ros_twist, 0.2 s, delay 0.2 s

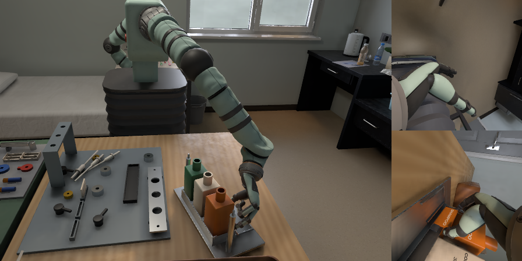R 176 -779 934, -75 -21 -63, 27 -96 -1, 31, tips 12 8 105, 12 67 105, 5 37 53. L 146 240 812, 82 -57 -10, -7 -27 96, 81, tips 13 10 103, 18 -89 104, 3 -90 105. Base. Camera -23 -1283 1469, 16 87 -47, 99 -16 4

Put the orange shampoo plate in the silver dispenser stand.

right_twist: {linear: {x: -0.002, y: 0.000, z: -0.009}, angular: {x: 0.02, y: -0.11, z: 0.00}}
right_gripper: {position: 0.016}
right_thumb: {thumb_x: 0.000, thumb_y: 0.000, thumb_z: 0.000}
right_index: {index_x: 0.000, index_y: 0.000, index_z: 0.000}
right_middle: {middle_x: 0.000, middle_y: 0.000, middle_z: 0.000}
left_twist: {linear: {x: 0.000, y: 0.000, z: 0.000}, angular: {x: 0.00, y: 0.00, z: 0.00}}
left_gripper: {position: 0.081}
left_thumb: {thumb_x: 0.000, thumb_y: 0.000, thumb_z: 0.000}
left_index: {index_x: 0.000, index_y: 0.000, index_z: 0.000}
left_middle: {middle_x: 0.000, middle_y: 0.000, middle_z: 0.000}
cmd_vel: {linear: {x: 0.000, y: 0.000}, angular: {z: 0.00}}
